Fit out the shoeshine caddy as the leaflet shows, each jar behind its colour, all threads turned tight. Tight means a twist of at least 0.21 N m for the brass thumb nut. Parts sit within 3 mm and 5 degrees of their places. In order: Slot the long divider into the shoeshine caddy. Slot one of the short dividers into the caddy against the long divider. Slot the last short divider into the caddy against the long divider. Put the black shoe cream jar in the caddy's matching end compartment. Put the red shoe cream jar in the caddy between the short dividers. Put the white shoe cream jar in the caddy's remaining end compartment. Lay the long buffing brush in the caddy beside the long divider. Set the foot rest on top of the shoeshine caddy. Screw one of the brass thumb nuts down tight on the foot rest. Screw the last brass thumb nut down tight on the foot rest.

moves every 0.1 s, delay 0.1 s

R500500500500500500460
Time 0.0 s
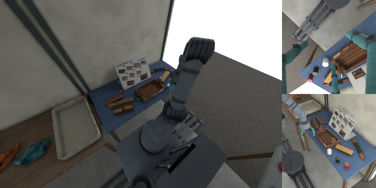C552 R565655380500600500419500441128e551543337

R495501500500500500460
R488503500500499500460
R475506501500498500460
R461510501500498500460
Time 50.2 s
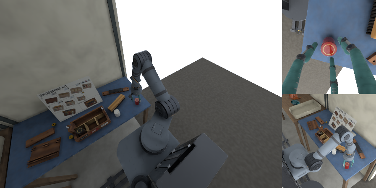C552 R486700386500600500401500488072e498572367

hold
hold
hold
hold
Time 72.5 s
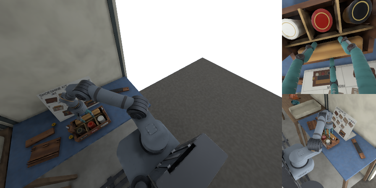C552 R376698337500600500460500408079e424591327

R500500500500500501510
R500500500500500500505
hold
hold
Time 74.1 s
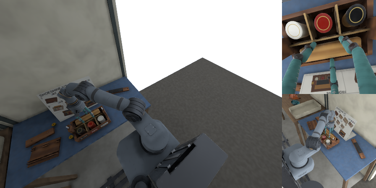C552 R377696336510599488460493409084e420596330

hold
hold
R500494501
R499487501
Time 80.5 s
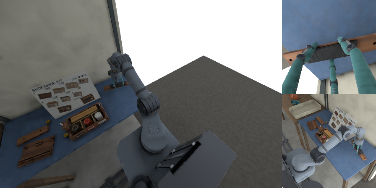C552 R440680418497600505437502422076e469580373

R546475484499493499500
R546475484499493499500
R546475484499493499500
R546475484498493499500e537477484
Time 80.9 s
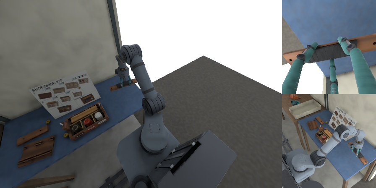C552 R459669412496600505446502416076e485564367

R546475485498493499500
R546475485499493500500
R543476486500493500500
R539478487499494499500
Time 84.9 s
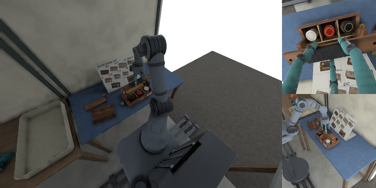C552 R490652402496600503460501408076e510547353

R499499499
hold
hold
hold
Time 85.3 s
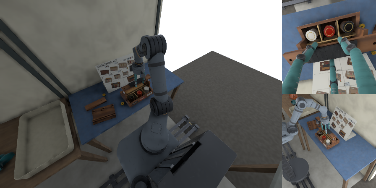C552 R490652402496600503461501408076e511547353

R498503498
R496507497
R495508496
R496508497
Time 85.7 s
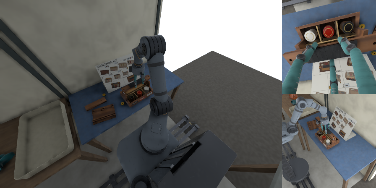C552 R489654401496600503460501408076e510548353

R498506498
R499504500
R500502500
hold
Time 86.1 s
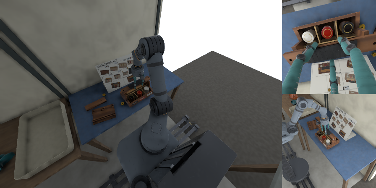C552 R488657400496600503461501408076e509548354

hold
hold
R500504500
R500510500
R500513500
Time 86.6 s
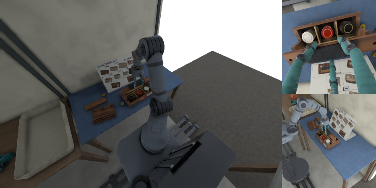C552 R488658401496600503461501408076e509549355

R500512500
R500510500
R500507499
R500503500
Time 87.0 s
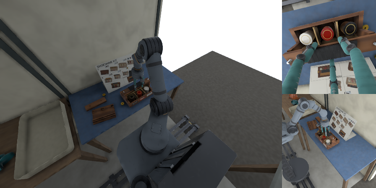C552 R488663401496600503461501408076e508551357

hold
hold
R500499500
hold
hold
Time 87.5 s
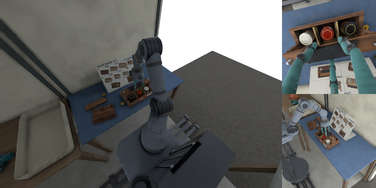C552 R488663400496600503461501408076e508551357

hold
R500500500500500500514
hold
hold
hold
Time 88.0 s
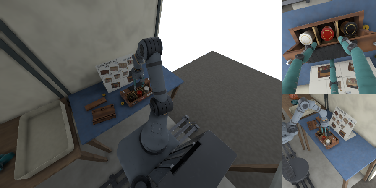C552 R488664401496600503461501408084e508551358

hold
hold
R500494500
R499486499500499500500
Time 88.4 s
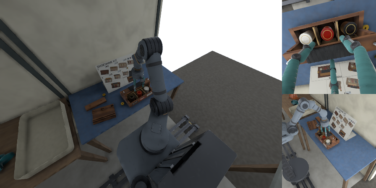C552 R488663400496600502461501408090e508551358

R494477495500494499500
R488474489500487499460
R480480484500477499460
R476490480500468499460
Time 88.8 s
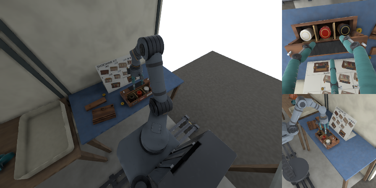C552 R484654398496600503473501404086e508547352

R473496478500463499465
R473497478500462498500
R473496478500462498500
R473497477500463499500
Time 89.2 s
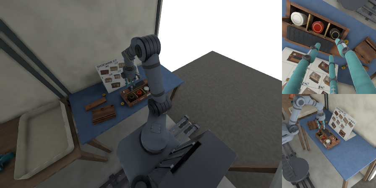C552 R473651388498600501528502404053e503545347

R474497478500463499500
R473497478500463499500
R473497478499463499500
R473500478499464499500
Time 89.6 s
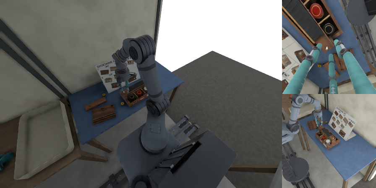C552 R461650379499600501574501433048e497544343

R476510480500470499500
R480519483500478499500
R488521490500488500500
R495517497
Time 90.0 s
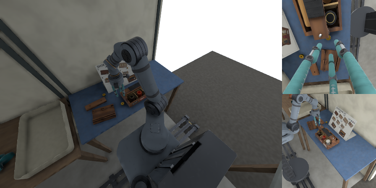C552 R452655371501600500595499468048e489546341

R500510500
hold
hold
hold
R500506500
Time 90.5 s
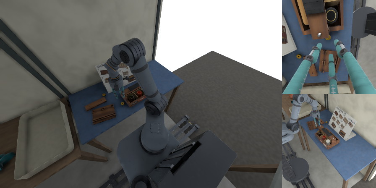C552 R452659370500600500595500469048e487547342

R499514501
R499524501
R499531501
R500534501
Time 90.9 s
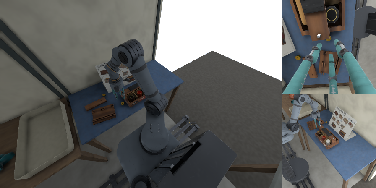C552 R451664371500600500595500468048e484550344

R500534502
R500535502
R499535502
R499533502
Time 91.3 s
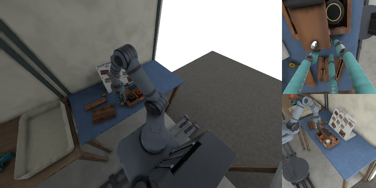C552 R451680371501600500595499468048e478557350

R500530501e491521509
R500523500e494518506
R500516500500500500474
R500508500
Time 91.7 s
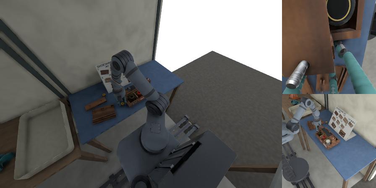C552 R451692371501600500595499468048e473566354

R500503500
hold
hold
hold
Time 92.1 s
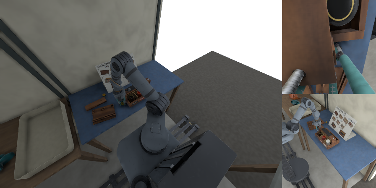C552 R451694372501600501595500468030e472568355

R500495499
R500486499
R500471500
R501460499
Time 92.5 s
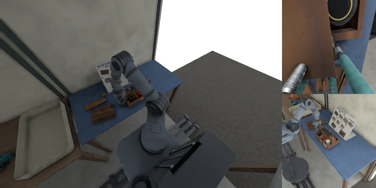C552 R451691371501600500595500468029e473566354

R502454498
R504454496
R507454492
R510455488
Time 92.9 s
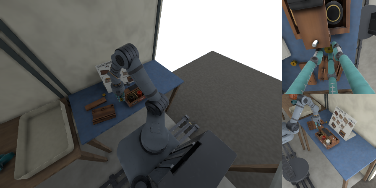C552 R452673371500600500595500468029e482554347

R515454483
R519453478500501500500
R522454475
R523455476499501499500
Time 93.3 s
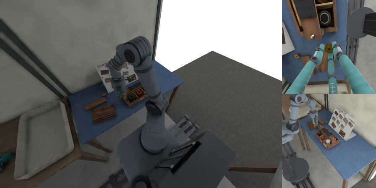C552 R458653364499600501595501468029e495542336

R519453485
R513449497499502499500
R504450513
R495455526
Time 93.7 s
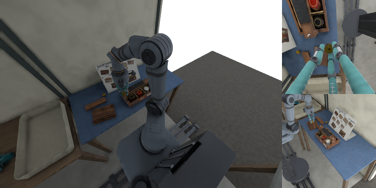C552 R466633358499600501594501466029e510537325

R487461537499501499500
R483471541500502499500
R484492540
R487514534
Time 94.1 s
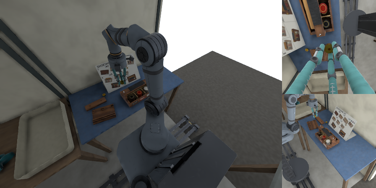C552 R461616372500600499593500464029e503539331

R492532523
R496542511
R498546503
R499547501
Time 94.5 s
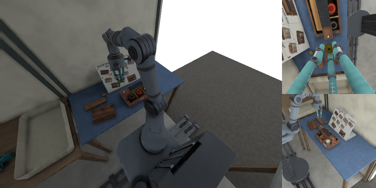C552 R458627381501600500593499464029e497542339

R500547500
R500544500
R500534500e496511510
R500521500
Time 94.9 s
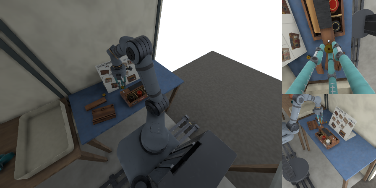C552 R457647382501600500593499464029e494546344

R501510500
hold
hold
R500500500
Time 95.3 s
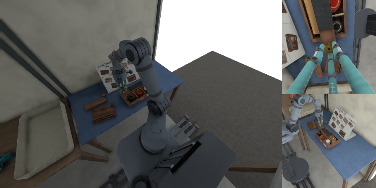C552 R457652382500600500593500464029e493548346

hold
R500502500
R500505500
R500506500500501500500
R500505501
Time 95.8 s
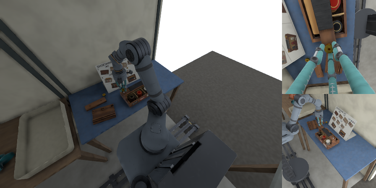C552 R457654382500600500593500464029e493548346

R501505501
R501505500
R500505500
R500505500
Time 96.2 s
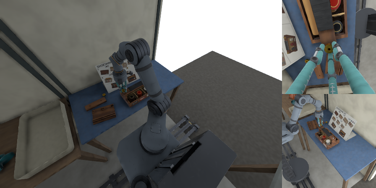C552 R458656382500600500593500463029e492549347

R500505500
R500504500
R500503500
R500500500
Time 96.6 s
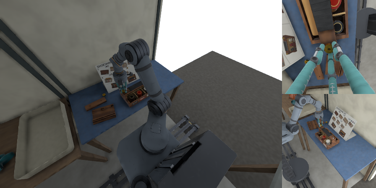C552 R458658382500600500593500463029e492550348

hold
hold
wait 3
R500500500500509500500
R500500500499521500500
